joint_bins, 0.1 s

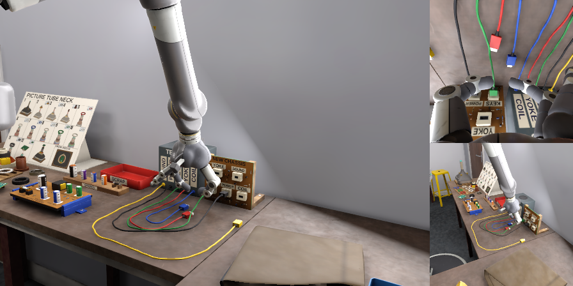R joints 17 60 12 98 -11 12 -110, 660 -44 55, 24 11 -97, -23 97 5, 29, tips 0 -27 158, 30 125 156, 0 25 160, -30 125 157. Torso joints 878. Base. Camera -124 -789 465, 74 63 -23, 66 -75 3

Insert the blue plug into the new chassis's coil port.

127 127 128 132 129 124 130 48 128 128 128 128 128 128 128 128 128 128 128 128 128 128 128 128
